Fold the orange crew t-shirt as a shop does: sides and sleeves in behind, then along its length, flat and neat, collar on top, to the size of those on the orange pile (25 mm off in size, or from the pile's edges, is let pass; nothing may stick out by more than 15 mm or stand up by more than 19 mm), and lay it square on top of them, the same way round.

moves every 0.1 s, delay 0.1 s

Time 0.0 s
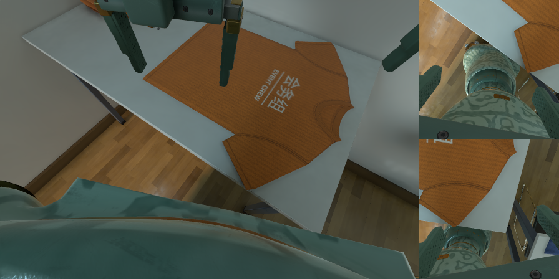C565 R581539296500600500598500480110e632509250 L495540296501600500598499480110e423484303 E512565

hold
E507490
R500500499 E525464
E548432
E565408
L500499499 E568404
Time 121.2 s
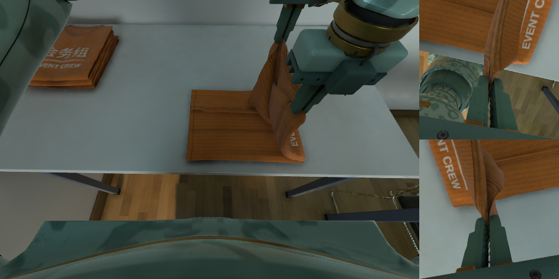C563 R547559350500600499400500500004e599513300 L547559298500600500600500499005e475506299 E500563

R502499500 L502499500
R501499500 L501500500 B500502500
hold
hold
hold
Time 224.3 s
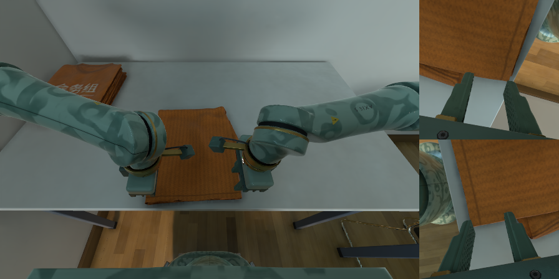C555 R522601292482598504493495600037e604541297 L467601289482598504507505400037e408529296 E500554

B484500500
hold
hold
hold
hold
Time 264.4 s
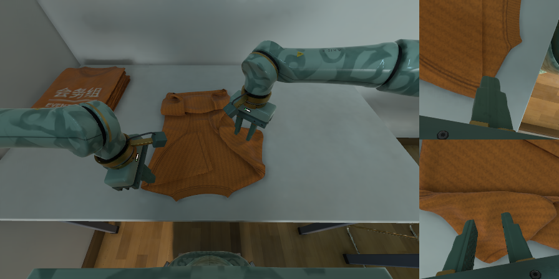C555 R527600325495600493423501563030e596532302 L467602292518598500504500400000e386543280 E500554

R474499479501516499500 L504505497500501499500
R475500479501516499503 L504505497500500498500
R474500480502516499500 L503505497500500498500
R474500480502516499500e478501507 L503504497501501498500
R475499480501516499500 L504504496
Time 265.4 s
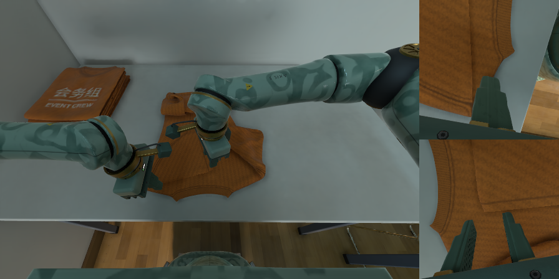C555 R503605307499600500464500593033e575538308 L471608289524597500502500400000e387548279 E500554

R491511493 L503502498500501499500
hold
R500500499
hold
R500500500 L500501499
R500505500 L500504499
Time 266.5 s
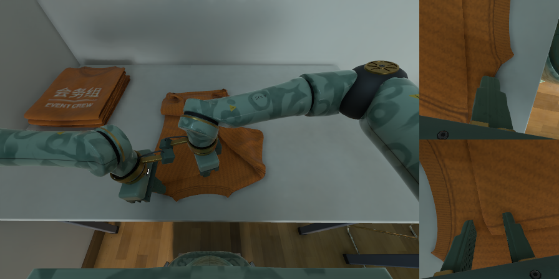C555 R500613305500600500468500595033e571544308 L472613289525597500501500400000e388552279 E500554

R500508499
hold
hold
L500500500
hold
L500501499
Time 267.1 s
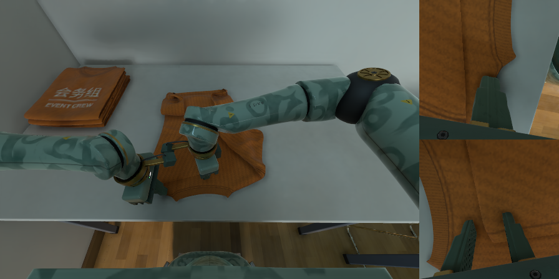C555 R500616305500600500468500595033e571546307 L472615289525597500501500400000e388553279 E500554

L500501499
L500502499
hold
L500502500
hold
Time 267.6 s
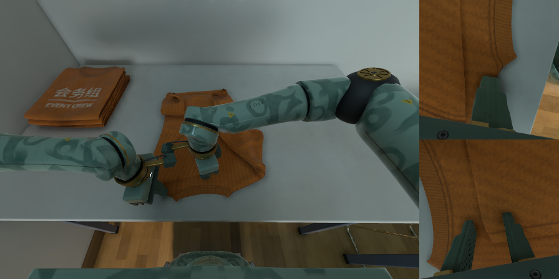C555 R500616305500600500468500595033e571546307 L472616289525597500501500400000e388553279 E500554

L500502499
L500502499
hold
hold
R500500500500500500483
hold
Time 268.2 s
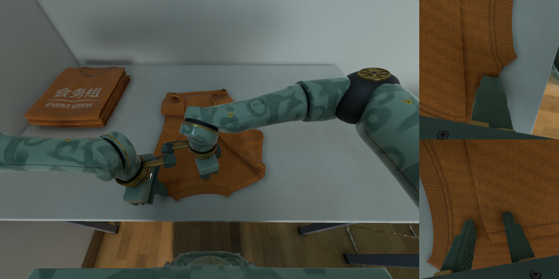C555 R500616305500600500468500595022e571546307 L472617289525597500501500400000e388554279 E500554

hold
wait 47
R500499500500500500492
R500499500500500500492
R500500499500500500492
R500500499500500500495
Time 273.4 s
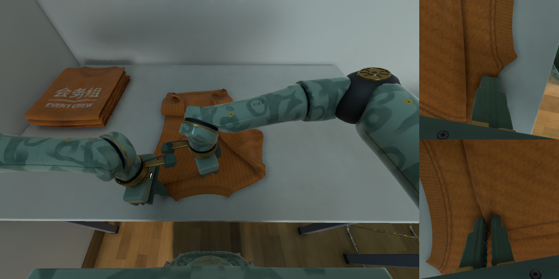C555 R500616305500600500468500595007e571546307 L472617289525597501501500400000e388554279 E500554

hold
hold
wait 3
R501492503500499501500
R502484506500497501500
R503479508499496502500
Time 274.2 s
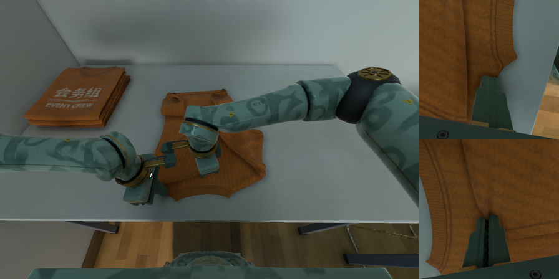C555 R501614306499600500467500595002e572544308 L472617289525597500501500400000e388554279 E500554

R502479508499497502500
R502479507499497501500
R503480508500496501500
R504484511500495502500
R505488513499494502500
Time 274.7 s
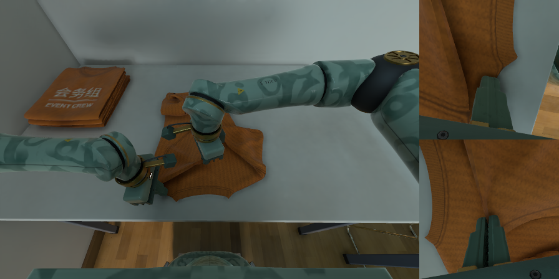C555 R502604310497600499461500592002e576538308 L472617289525597501501500400000e388554279 E500554

R506490515499494502500
R506490515499494502500
R506491515499493502500
R505491514499493502500
R505491515499494502500
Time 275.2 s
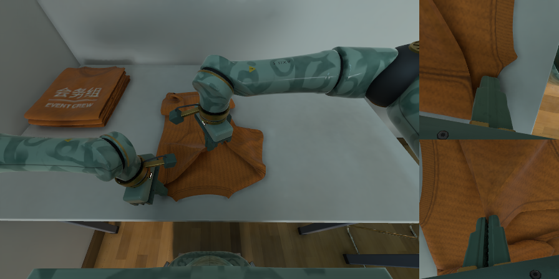C555 R505599318493600496450500587002e580535307 L472617289525597501501500400000e388554279 E500554

R505493514499494502500
R505503512499494502500
R505515509499495502500
R505521508499496501500
R504522508500496501500
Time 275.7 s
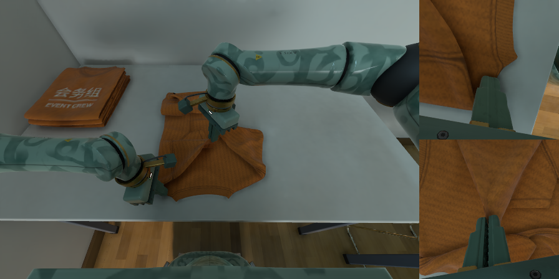C555 R507601324490599493442500582002e582537307 L472617289525597501501500400000e388554279 E500554

R503521507500496501500
R504521506499496501500
R503513505
hold
hold
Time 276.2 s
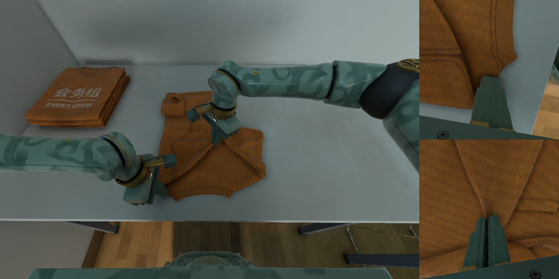C555 R509610327489599491438500578002e581542306 L472617289525597500501500400000e388554279 E500554

hold
hold
R500509500
R500516501501500501510
R500513501501500501509
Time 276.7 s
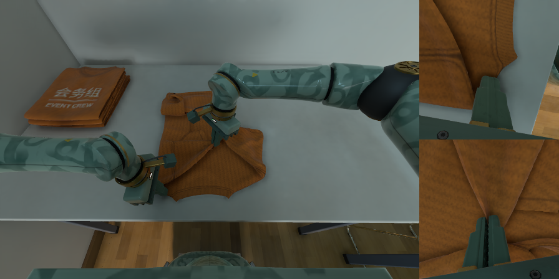C555 R509613327489599491438500578005e581544306 L472617289525597501501500400000e388554279 E500554

R501504500
hold
hold
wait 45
R500500500500500500511
hold
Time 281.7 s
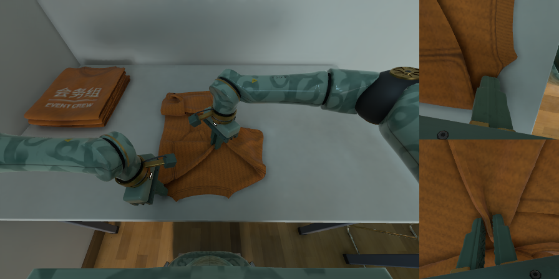C555 R509614328488599492438499578013e582544306 L472617289525597501501500400000e388554279 E500554

hold
hold
R500499499
R503498496
R506497492
R508497490
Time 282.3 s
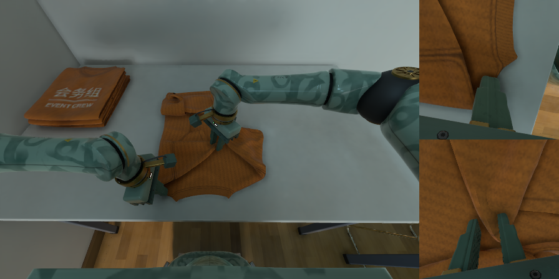C555 R510614326488599492438499578022e583544306 L472617289525597500501500400000e388554279 E500554

R507496490
R504489494500501500500
R501480498500502500500
R499476500
R498478501499503499496
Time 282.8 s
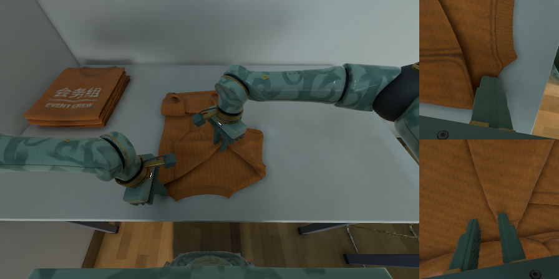C555 R512607324488599493439499579022e587540305 L472617289525597501501500400000e388554279 E500554

R491486507500508498500
R484495514501513498493
R479501517501515497500 L500502499500500500500
R479502518501516497496
R480501518502516497500
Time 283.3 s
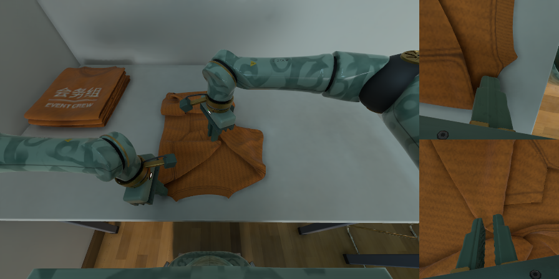C555 R504604330491600495458501591005e576539307 L472617289525597501501501400000e388554279 E500554

R480501518502515498495
R480501517502515497500 L500501499
R481501516502515497500
R488500510
R496500504501503500500 L500502499
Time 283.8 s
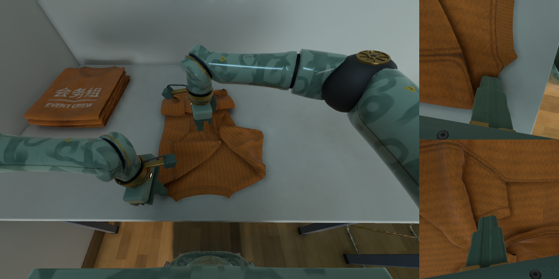C555 R495604338495600499481500598000e563539308 L472617289525597501501500400000e388554279 E500554

hold
hold
R497508500500502499500
R494517500500504497500
R492521499500505497500
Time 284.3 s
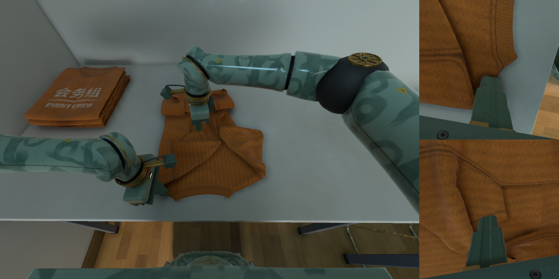C555 R494608339497600500484500599000e560541308 L472617289525597501501501400000e388554279 E500554

R493520499500505497500
R496515500 L500501499
R498510500501501499500
R500507500
R500506500 L500502500
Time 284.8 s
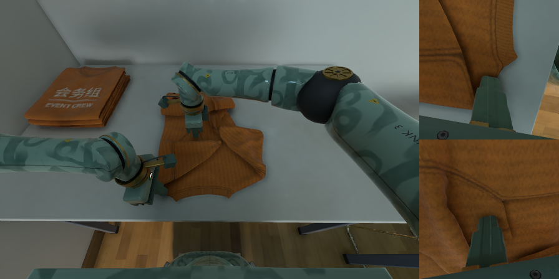C555 R492615338500600500489500599000e556545307 L472617289525597501501500400000e388554279 E500554

R499504504
R499501508
R499500510
R499500511
R499500511
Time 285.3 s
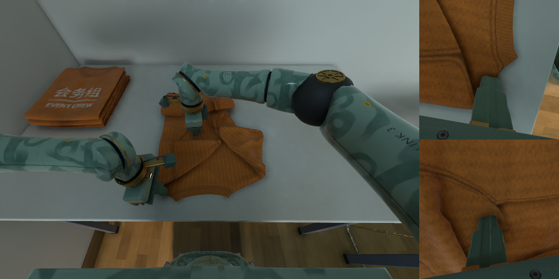C555 R491616342500600500489500599000e552546306 L472617289525597501501500400000e388554279 E500554

R499500511
R499500511
R499500511
R499499512
R499500511
